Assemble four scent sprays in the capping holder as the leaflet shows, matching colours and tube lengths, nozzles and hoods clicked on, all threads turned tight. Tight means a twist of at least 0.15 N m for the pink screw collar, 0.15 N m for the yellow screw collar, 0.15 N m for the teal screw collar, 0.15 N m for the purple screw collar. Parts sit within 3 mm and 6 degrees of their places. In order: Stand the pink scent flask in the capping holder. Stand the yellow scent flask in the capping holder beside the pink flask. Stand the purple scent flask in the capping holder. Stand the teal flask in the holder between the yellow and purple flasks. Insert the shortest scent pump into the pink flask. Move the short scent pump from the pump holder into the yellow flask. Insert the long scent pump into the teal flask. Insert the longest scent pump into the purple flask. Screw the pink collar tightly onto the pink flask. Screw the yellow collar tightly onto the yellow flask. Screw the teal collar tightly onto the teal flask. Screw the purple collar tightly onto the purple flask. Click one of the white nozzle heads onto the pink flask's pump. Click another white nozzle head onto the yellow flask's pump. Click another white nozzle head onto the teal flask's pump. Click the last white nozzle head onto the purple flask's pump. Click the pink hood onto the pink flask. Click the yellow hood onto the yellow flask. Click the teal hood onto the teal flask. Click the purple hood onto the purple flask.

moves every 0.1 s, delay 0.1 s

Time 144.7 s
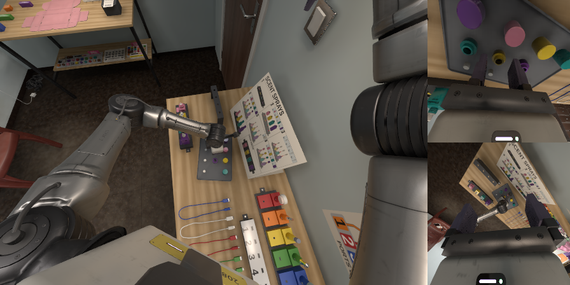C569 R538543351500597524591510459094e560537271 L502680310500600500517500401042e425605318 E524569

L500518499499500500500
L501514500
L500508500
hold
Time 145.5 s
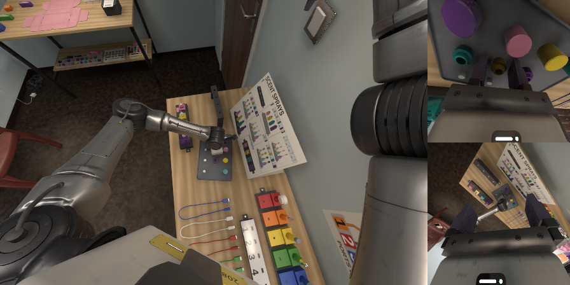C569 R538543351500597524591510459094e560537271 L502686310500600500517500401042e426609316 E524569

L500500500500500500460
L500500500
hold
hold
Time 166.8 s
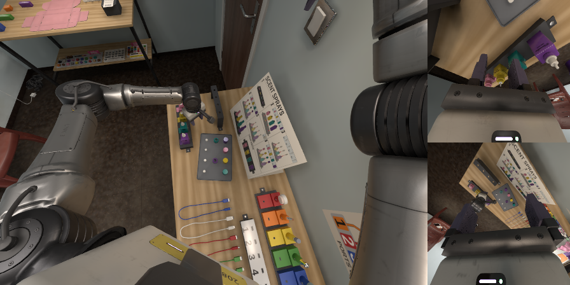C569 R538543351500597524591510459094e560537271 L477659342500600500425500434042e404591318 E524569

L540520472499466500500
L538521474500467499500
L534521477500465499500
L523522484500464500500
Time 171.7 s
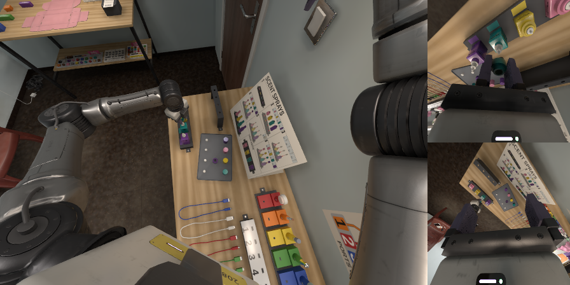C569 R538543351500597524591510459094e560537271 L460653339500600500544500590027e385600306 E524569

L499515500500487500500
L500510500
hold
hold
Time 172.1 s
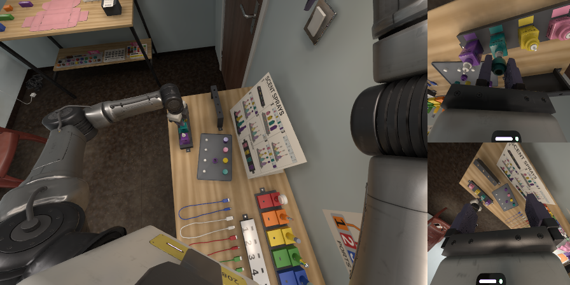C569 R538543351500597524591510459094e560537271 L459658339500600500526500597027e385603305 E524569

L500500500
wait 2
L500505500
L500510500500499500500
L500513499
L500513499
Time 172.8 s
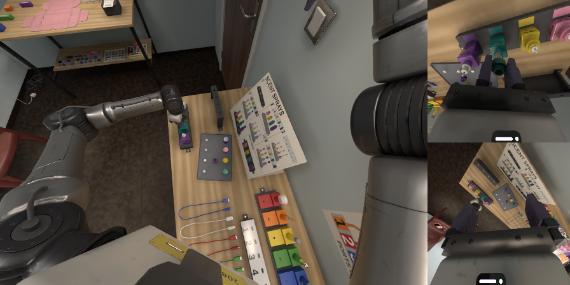C569 R538543351500597524591510459094e560537271 L459659339500600500526500597027e386604304 E524569

L500511500
L500509500
L500507500
L500506500
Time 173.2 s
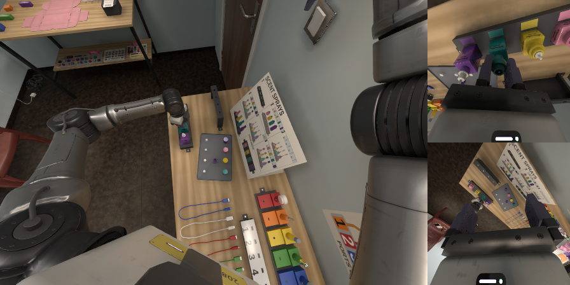C569 R538543351500597524591510459094e560537271 L459664339500600500525500597027e386606304 E524569

L501504500
hold
L500501500
hold
L500501500500504500500
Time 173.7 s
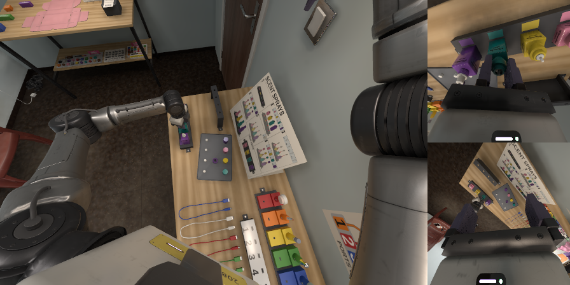C569 R538543351500597524591510459094e560537271 L459666339500600500525500597027e387607304 E524569

L500501500500522500500
L500501500500542500500e499492504
L500501500500554500500
L500501500500556500500
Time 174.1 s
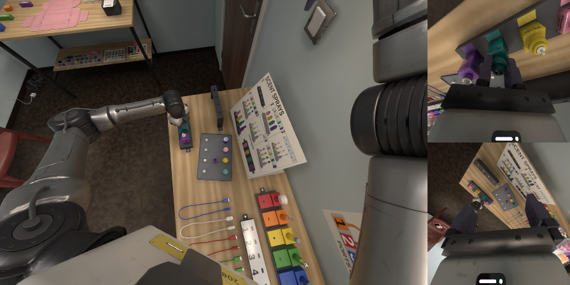C569 R538543351500597524591510459094e560537271 L459666339500600500552500585027e386605304 E524569

L500501500500556500500
L500501500500556500500
L500502500500556500500e500491504
L500502499500556500500
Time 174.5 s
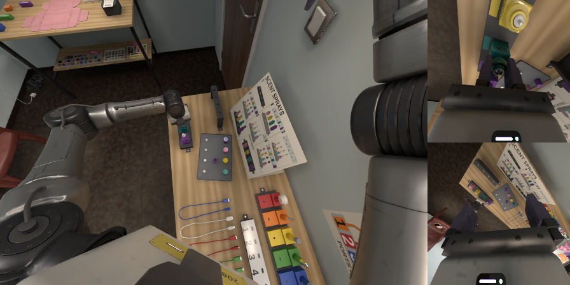C569 R538543351500597524591510459094e560537271 L459666339500600500598500522027e386602306 E524569

L500502499500556500500
L500502499500556500500
L500502499500555500500
L500502499500556500500e501492504
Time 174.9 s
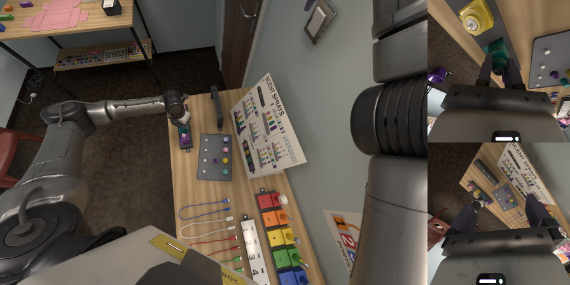C569 R538543351500597524591510459094e560537271 L459666339500600500589500454027e386600307 E524569

L500502499500556500500
L500502499500556500500
L500502499500556500500
L500502499500556500500
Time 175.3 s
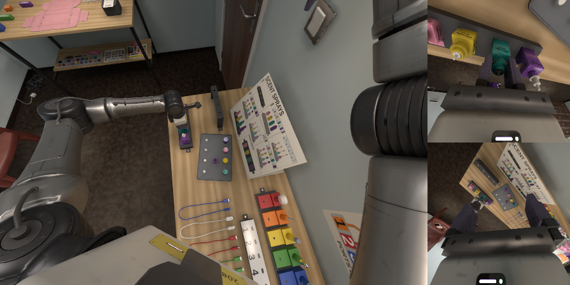C569 R538543351500597524591510459094e560537271 L459666339500600500519500402027e387597308 E524569

L500502499500556500500
L500502499500555500500e501494503
L500502499500556500500
L500502499500556500500
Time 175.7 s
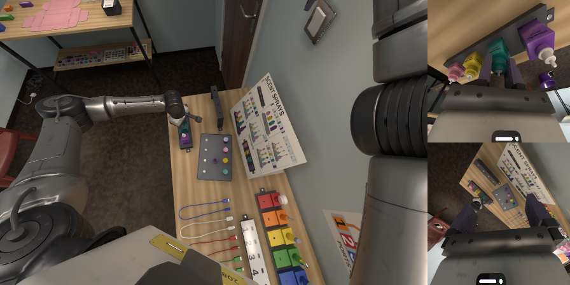C569 R538543351500597524591510459094e560537271 L459666339500600500443500418027e387595309 E524569

L500502499500556500500
L500502499500556500500e503493504
L500502499500556500500
L500502499500556500500
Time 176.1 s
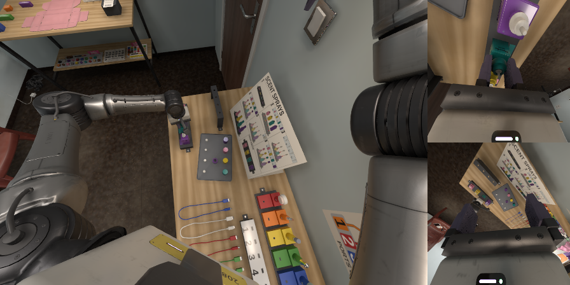C569 R538543351500597524591510459094e560537271 L459666339500600500401500484027e388592311 E524569

L500502499500556500500
L500502499500555500500
L500502499500555500500
L500502500500552500510e502494503
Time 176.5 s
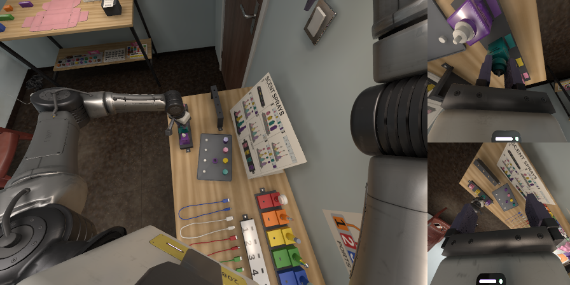C569 R538543351500597524591510459094e560537271 L459667339500600500419500559027e388590312 E524569

L500502500500534500500
L500501499500514500500
hold
hold
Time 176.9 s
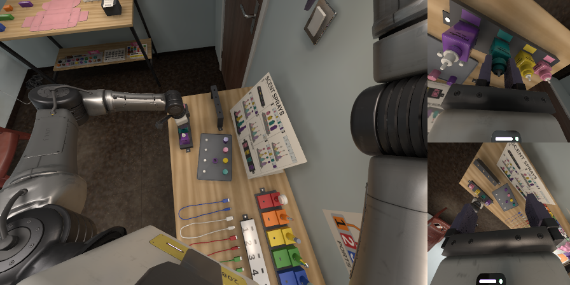C569 R538543351500597524591510459094e560537271 L459666339500600500458500591027e389588312 E524569

hold
L501500501500496500500
L500500501500477500500
L500500500500456500500
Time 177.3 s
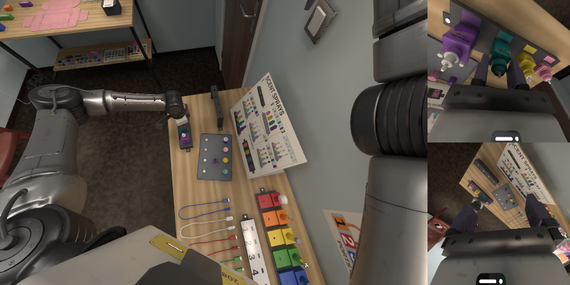C569 R538543351500597524591510459094e560537271 L459667339500600500456500590037e389589312 E524569

L499500500500445500500
L500500500500443500500
L500500500500442500500e499504498
L500500500500442500500
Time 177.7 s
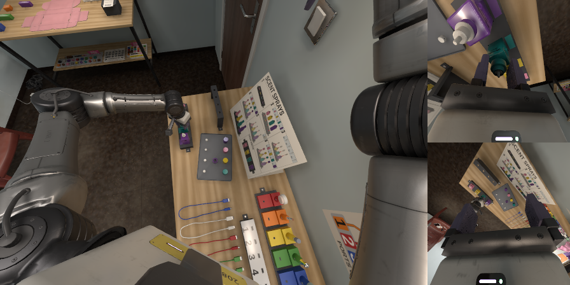C569 R538543351500597524591510459094e560537271 L459667339500600500408500540037e388591311 E524569

L500500500500442500500
L500500500500443500500
L500500500500443500500e499504498
L500500500500443500500
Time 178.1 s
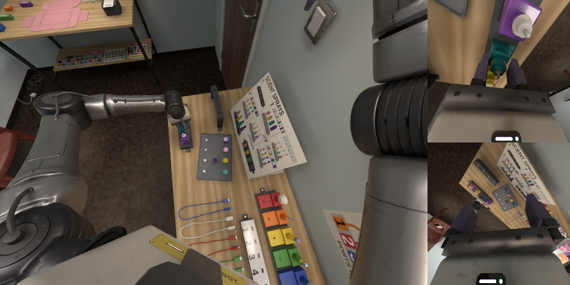C569 R538543351500597524591510459094e560537271 L459667339500600500408500460037e388593310 E524569

L500500500500442500500
L500500500500442500500
L500500500500443500500
L501500500500443500500e499504498
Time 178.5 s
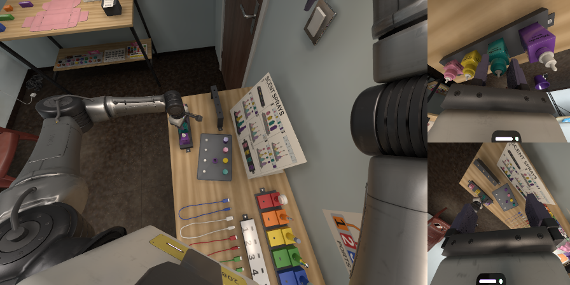C569 R538543351500597524591510459094e560537271 L459667339500600500458500409037e387596309 E524569

L500500500500443500500
L500500500500442500500
L500500500500442500500
L500500500500443500500
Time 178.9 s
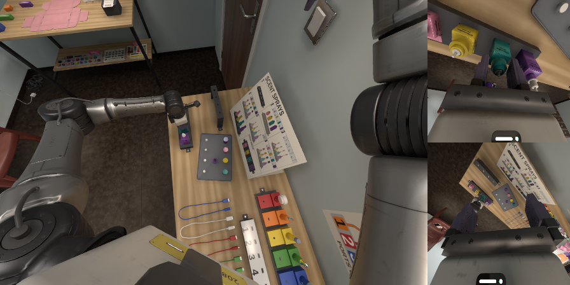C569 R538543351500597524591510459094e560537271 L459667339500600500547500412037e387598308 E524569

L500500500500443500500e499504498
L500500500500443499500
L500500500500442499500
L500500499500442500500
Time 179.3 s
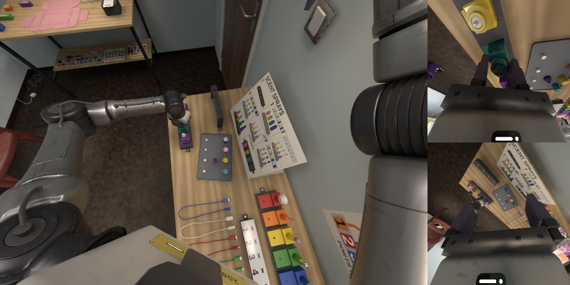C569 R538543351500597524591510459094e560537271 L459666339500600500596500474037e387600307 E524569

L500500500500443500500
L500500500500443500500e500505497
L500500500499442500500
L500499500500442500500
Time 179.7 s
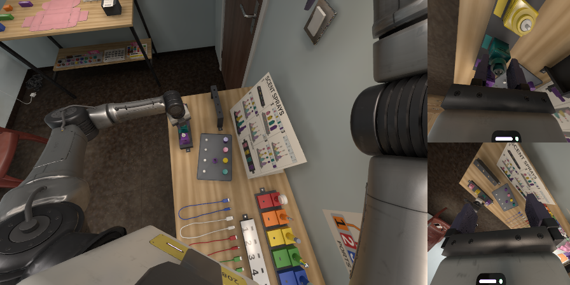C569 R538543351500597524591510459094e560537271 L459667339500600500585500553037e386604305 E524569

L500500500500443500500
L500500500500447500500
L500501500500465500500e500503499
hold
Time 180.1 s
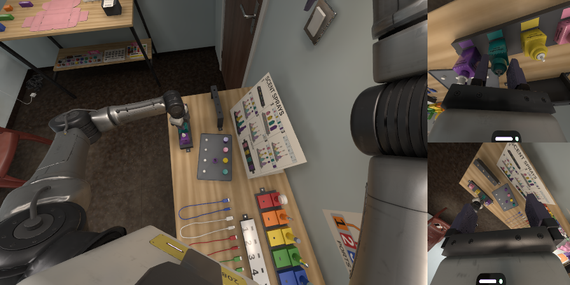C569 R538543351500597524591510459094e560537271 L459667339500600500520500598037e387607303 E524569

hold
hold
L500500500500500500463
hold
hold
